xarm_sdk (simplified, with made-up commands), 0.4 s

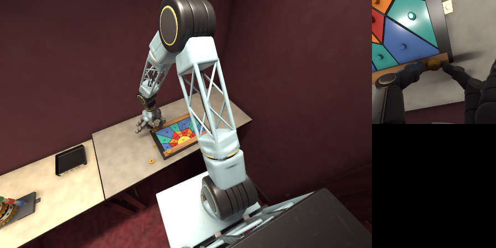R 637 129 925, 0 -1 -100, 22 98 -1, 35, tips 0 -30 176, 30 122 159, 0 28 178, -30 119 162. Base. Head -24 52. Camera 9 173 1705, 57 -25 -79, -40 -92 0
arm.set_servo_cartesian([637.4, 129.3, 925.0, -179.7, 0.2, 167.4])
arm.set_gripper_position(196)
arm.move_thumb(0.0, -30.1, 175.9)
arm.move_index(30.3, 122.3, 159.2)
arm.move_middle(0.0, 28.2, 177.9)
arm.move_ring(-30.3, 118.5, 162.5)
base.move(0.0, 0.0, 0.0)
head.move(-23.6, 51.8)

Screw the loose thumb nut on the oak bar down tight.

arm.set_servo_cartesian([638.0, 129.1, 923.9, -179.7, -0.2, 215.4])
arm.set_gripper_position(197)
arm.move_thumb(0.0, -29.5, 175.8)
arm.move_index(30.3, 125.6, 155.9)
arm.move_middle(0.0, 28.4, 178.0)
arm.move_ring(-30.3, 124.4, 156.9)
